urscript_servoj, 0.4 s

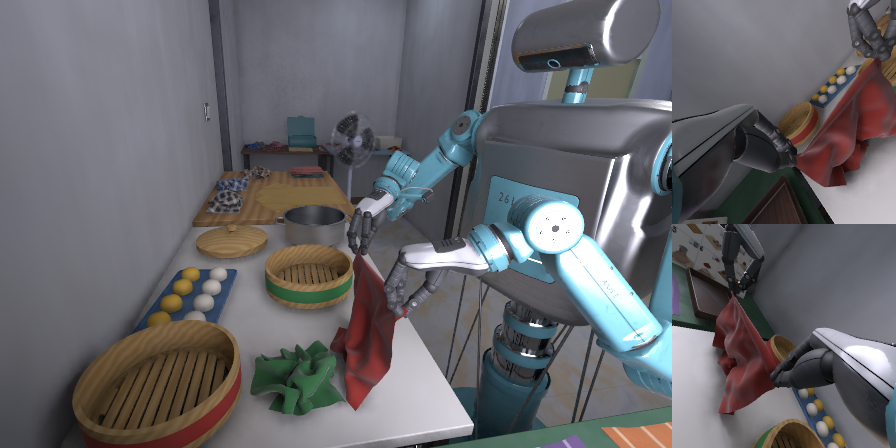R joints 30 33 -32 136 21 -79 30, 463 -121 975, 30 13 -95, 87 38 32, 0, tips 13 44 125, 22 44 124, 3 49 127. L joints 33 17 -23 123 25 -80 9, 519 97 986, 29 -16 -94, -82 46 -33, 0, tips 14 -38 125, 21 -48 125, 7 -49 125. Torso joints 304. Base. Camera 793 428 1274, -41 -84 -36, -90 42 3
servoj([0.5257, 0.5786, -0.5546, 2.3809, 0.3726, -1.3863, 0.5185]) # right
rq_move(255) # right
set_thumb([0.013, 0.044, 0.125]) # right
set_index([0.022, 0.044, 0.124]) # right
set_middle([0.003, 0.049, 0.127]) # right
servoj([0.5836, 0.3044, -0.4006, 2.1414, 0.4427, -1.4019, 0.1642]) # left
rq_move(255) # left
set_thumb([0.014, -0.038, 0.125]) # left
set_index([0.021, -0.048, 0.125]) # left
set_middle([0.007, -0.049, 0.125]) # left
set_torso([0.304])
set_base([0.000, 0.000, 0.0000])

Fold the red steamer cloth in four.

servoj([0.4482, 0.5737, -0.6055, 2.4217, 0.3087, -1.4173, 0.5459]) # right
set_thumb([0.019, 0.074, 0.111]) # right
set_index([0.018, 0.030, 0.116]) # right
set_middle([0.005, 0.038, 0.120]) # right
servoj([0.4859, 0.3421, -0.4060, 2.2094, 0.4309, -1.4186, 0.1799]) # left
set_thumb([0.019, -0.070, 0.111]) # left
set_index([0.019, -0.029, 0.116]) # left
set_middle([0.005, -0.040, 0.120]) # left
